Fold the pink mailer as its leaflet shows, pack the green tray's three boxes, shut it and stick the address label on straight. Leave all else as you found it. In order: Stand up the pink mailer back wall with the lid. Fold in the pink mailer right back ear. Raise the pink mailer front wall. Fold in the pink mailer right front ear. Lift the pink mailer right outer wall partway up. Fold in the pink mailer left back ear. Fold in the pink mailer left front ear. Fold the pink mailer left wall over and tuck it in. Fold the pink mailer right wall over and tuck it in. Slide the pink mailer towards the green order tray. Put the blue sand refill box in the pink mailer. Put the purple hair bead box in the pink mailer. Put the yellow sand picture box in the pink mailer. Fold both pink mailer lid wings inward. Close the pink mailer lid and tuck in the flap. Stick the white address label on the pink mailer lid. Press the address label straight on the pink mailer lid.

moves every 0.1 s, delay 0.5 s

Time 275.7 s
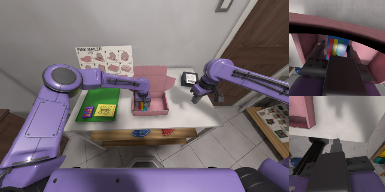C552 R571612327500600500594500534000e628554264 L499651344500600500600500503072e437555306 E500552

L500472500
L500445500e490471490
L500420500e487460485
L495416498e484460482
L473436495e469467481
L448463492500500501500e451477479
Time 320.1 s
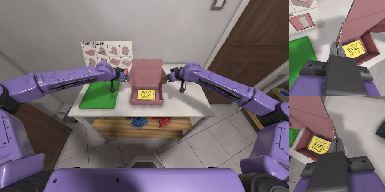C552 R537612376465570562589503546006e618575285 L475613377536570562588497453007e394556289 E500552

R498512480529504500500e505522496 L502511480529496499500e509510508
R498514479530501500500e506526495 L501514480530499499500e509519511
R498517480530500500500 L501516480531500499500e510527514
R498519482530500500500 L501518482530500499500
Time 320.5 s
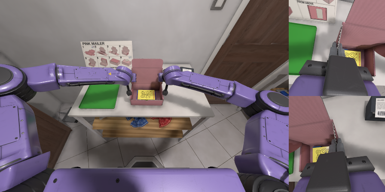C552 R532612375501570572600500499006e605572296 L480613375500569572600500500007e410547297 E500552

R499521484530500500500 L501519484530501500500
R499517488524499500500 L502516488523501500500
L502510493515501500500
R499506497
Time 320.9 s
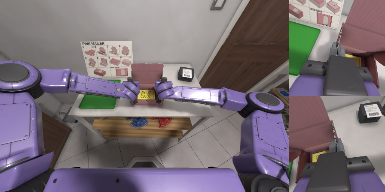C552 R531615370509547588599502489006e605577296 L480615370492547588599498510007e415548299 E500552

L501501499
hold
hold
R501501500500497498508
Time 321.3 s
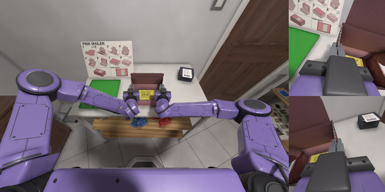C552 R531620365509518598599505490006e605586295 L480621365492518598599495509007e419559304 E500552

R502502498500494496509
R503502489500494495500
R502504477498495496500
R501504464492496497500
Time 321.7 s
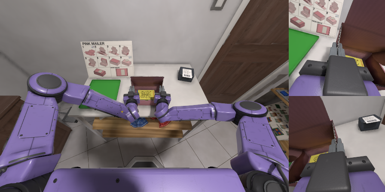C552 R531622364508512599599506491006e604588295 L480622364493512599600494508007e420562305 E500552

R503500458484497499507
R516484461472497503500
R530464466463496508508
R538449472458494510500
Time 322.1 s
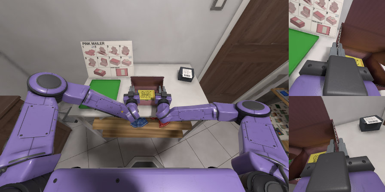C552 R531622363505512599600503495015e606586294 L481622364493512599600494508007e420561304 E500552

R538442474458490511507
R523443487464478505500
R507448504474463499506
R492453521484450493500
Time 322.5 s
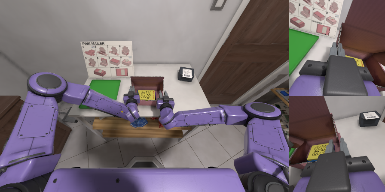C552 R533622352501525597600501499022e612584290 L481622364493512599600494508007e420561305 E500552

R486458531492442491507
R483461536496439490500e484490527
R483464536497439489506e474491541
R484465536498438489500e463491552
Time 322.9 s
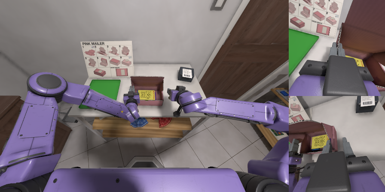C552 R544608345491563577599510504037e627569271 L480622364493512599600494508007e420561305 E500552

R484467535498438489505e450489560
R476472535498441490500e437487562
R465480534498447491500e421488565
R448495532499461493500
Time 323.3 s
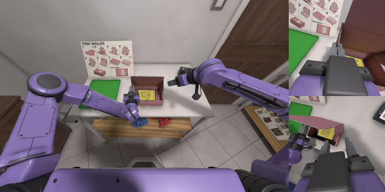C552 R542595352462576552584505554050e627564270 L481622364493512599600494508007e420561305 E500552

R432509528
R421522520500490498500
R418528511
R435528497e466509513
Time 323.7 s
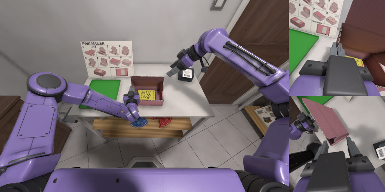C552 R537585363448583519535500594061e614561287 L480622364493512599600494508007e420561305 E500552

R459524485
R482522478
R495522477
R500525480
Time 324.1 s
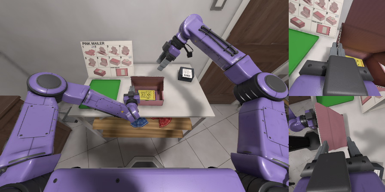C552 R516587372450586499500501600061e585559304 L481622364493512599600494508007e420561305 E500552

R500529482
R500532486
R500533491e511517498
R501532499
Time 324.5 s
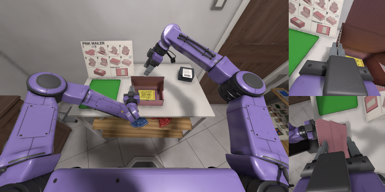C552 R503594368450587500501500600061e585561305 L481622364493512599600494508007e420561305 E500552

R500529505
R500523507
hold
R500503499
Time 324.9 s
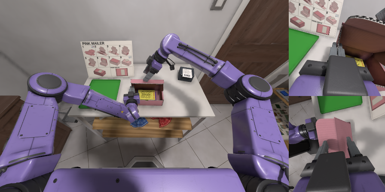C552 R503600363450586500501500600061e589563304 L481622364493512599600494508007e420562305 E500552

R500492494
R501484492
R500480493
R500483496
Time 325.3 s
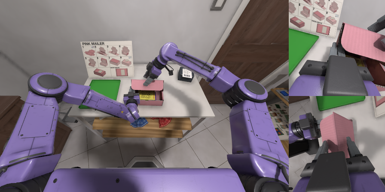C552 R503608364450586500501501600061e589568304 L481622364493512599600494508007e420562305 E500552

hold
R500495500
hold
hold
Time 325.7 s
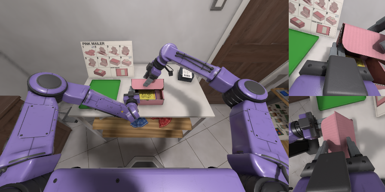C552 R503608363450586500501501600061e590567304 L481622364493512599600494508007e420561305 E500552

hold
hold
hold
hold
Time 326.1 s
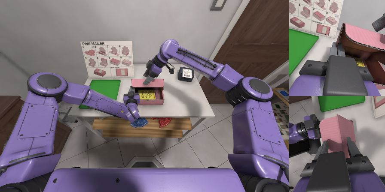C552 R503603362450587500501500600061e590565303 L481622364493512599600494508007e420562305 E500552

R501501500
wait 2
L500500499500502502508
L500501496500504504510
L500502487500505504500
L499503476498504504500
L499504464492504503500e484498494
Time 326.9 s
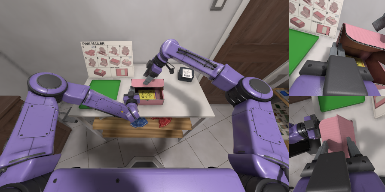C552 R503603362450586500501500600061e590565303 L481622364493512599600494508007e420562305 E500552

L495504461484503502511e472497489
L480503472478503499500e456485478
L464502490473503497521e445472465
L459505510465503493500
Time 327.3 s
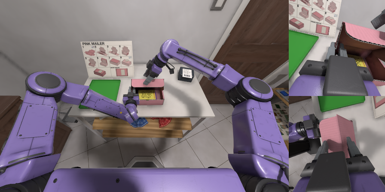C552 R503603362450586500501501600061e590565303 L481623361497512599600498504017e419560304 E500552

L464507522457504491520
L474506527454505489500
L481504526455505488500
L489505527459505487512e500481490
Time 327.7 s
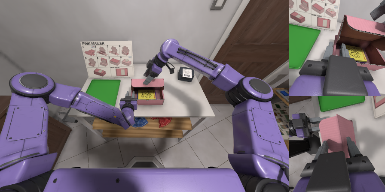C552 R503603362450586500501500600061e590565303 L478623352499527596600499501042e413559302 E500552

L499513530464504488500e513497509
L507520529472504490500
L510523520
L508522510491502496500
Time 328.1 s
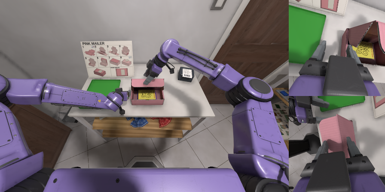C552 R503603362450587500501500600061e590565304 L466627358505565576600492500069e399547289 E500552

L505519503
R500505499500499500500 L501515500
R502515497498498500500
R503525496501498500504e506513499 L500507499
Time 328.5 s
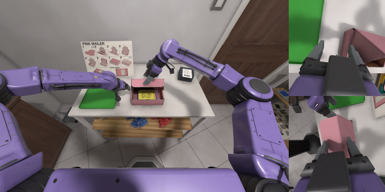C552 R503603362450587500501500600062e590565303 L465631366516587547598481501081e400544289 E500552

R503530495511499500500e519515493
R503530495522500500500e530515487
R502528494529500500496e532514485
R501526494531500500490e531514484
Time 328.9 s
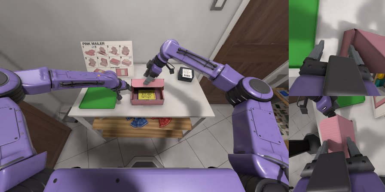C552 R503604362450587500500501600061e590566304 L466636368519588543598478501081e403548293 E500552

R500526495530499500500
R500525497527499500483
R500522498525499500500
R499520497520499501495
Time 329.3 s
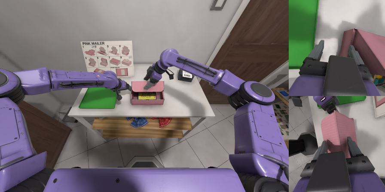C552 R504612360450586509500489599065e594569302 L466636368520588543597477501081e403548293 E500552

R499519497515500501500
R499517496507500500497
R499514497496500500500
R499512496486500500500
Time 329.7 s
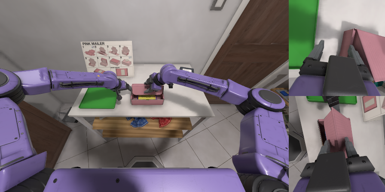C552 R504619359450579535499460592049e603573298 L466636369520588543597477501081e403548293 E500552

R499511496477500500500e489497508
R499511493472500500500e487499509
R499511488468500500500e485501510
R499512485471499500530
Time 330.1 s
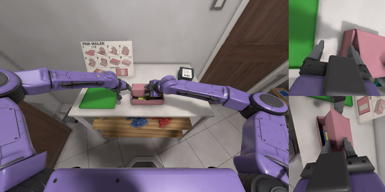C552 R503624357450573547499446584044e606576296 L466636369520588543597477501081e403548293 E500552

R499515487480499500500
R499519493491500500500
R500523497503500500500
R500523500511500500497
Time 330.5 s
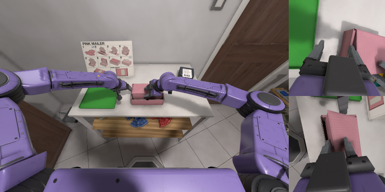C552 R504628354450582527500469595044e603575298 L466636368520588543597477501081e403548293 E500552

R500518503516500500500
R500511504517500500486
R499505506514500500500
R499503504509500500484
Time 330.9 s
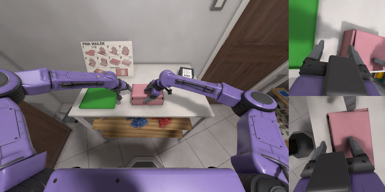C552 R504632351450585514499484599074e601577299 L466636368520588543597477501081e403548293 E500552

hold
hold
hold
hold
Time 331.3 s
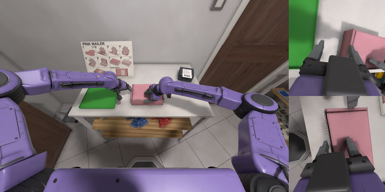C552 R504637352450582528499468595058e603578297 L466636368520588543597477501081e403548293 E500552

hold
R499503499500500500518
R499501495500500500522e503502498 L499503500
R499494493e503500498 L497491499
R500483493e505495497 L495477497
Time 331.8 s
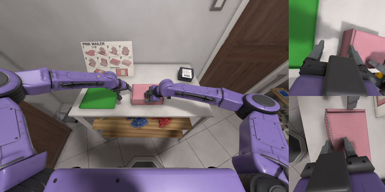C552 R504636353450580532499462593045e604578297 L466636369520588543597477501081e403548293 E500552

R501466493e505487497 L493462496
R504454494501501499495 L490455492499501502480
R523454506508505496500 L479461476495505505500
R546463521516511493491e524482480 L466472459489511508471e470493469
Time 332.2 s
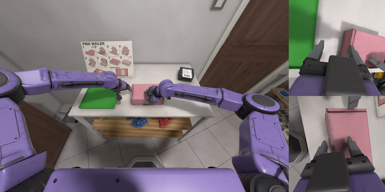C552 R503637351450580532499463593067e605578296 L466636368520588543597477501081e403548293 E500552

R565472533522515490500e530489473 L456481444485515511500e464498463
R575476539525517488494e531495471 L451485436482518513480e464502461
R579478540527518487500e529498470 L450486433481519513500e467503460
R581481541528519487495e526502471 L449486432480519514480e470504461
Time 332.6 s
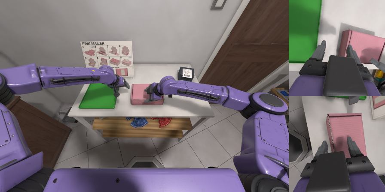C552 R504627349450580533500462593061e606576295 L464626367519589542598479501061e400544289 E500552

R582488541528519487500e524508472 L448486432480519514500
R582496540528519487495e519513476 L450486435480518513500
R581508539527519487500e514517480 L463490452485514510500
R579517537527519487495e510521485 L478494471e492504486
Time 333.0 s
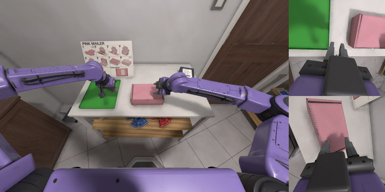C552 R522618359464575556508443582050e614571288 L451619351514595527599489489020e390542278 E500552

R577523536526518487500e505524491 Le499499495
R571527533525517488495e500516499
R547526525519512491500e491492514
R530519515513508494500e481461525
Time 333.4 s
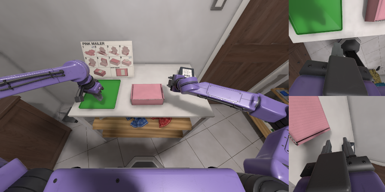C552 R547614371487558580512421560040e622572280 L436614331504600506596498471000e381544266 E500552

R523509509509506495500e477445527
R524503507507505496500e476446523
R524501506505505496500e478459518
R521503506504504497500e479471516
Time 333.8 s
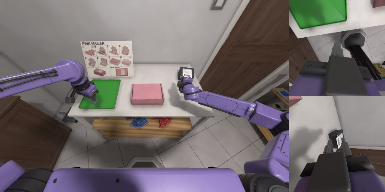C552 R570621382510536593510407535030e624578276 L432613326501600501594500466000e379545262 E500552

R517504506504504498500e480479515
R514504506504504498500e482487514
R513504506504503498500e484491512
R512504505504503498500e486495511
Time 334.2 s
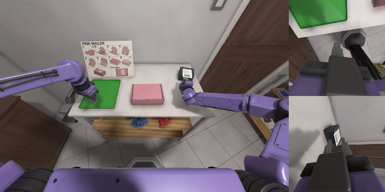C552 R578624386517524596507403523030e617563284 L432613326500600500594500466000e380544262 E500552

R513504505504503498500e488498510
R512504505504503498500e490501509
R509503504e492501507
R505503502
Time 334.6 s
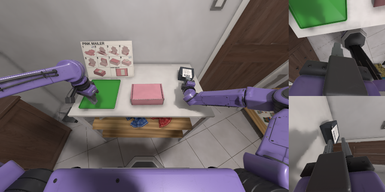C552 R582625387521520596506402519030e613558288 L432613326500600500594500466000e379544262 E500552

R502501501501501499500
hold
hold
hold
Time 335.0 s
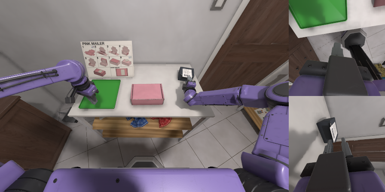C552 R586627389524515596504401515030e609557291 L432613326500600500594500466000e379544262 E500552

hold
hold
hold
L499500499
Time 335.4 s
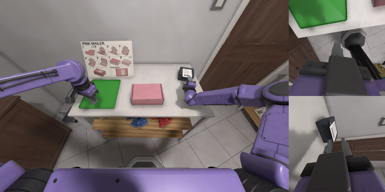C552 R587627389525514596503401513030e608557292 L432613326500600500594500466000e379544262 E500552

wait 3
L500500500
hold
hold
R506514522e481505515 L523502519504513494500
R511526542e463516529 L547504537509526487500
R513528554e454518533 L568506553513537482500
R512521552e459518527 L577507560515542479500
R508509535 L581506561516544478500
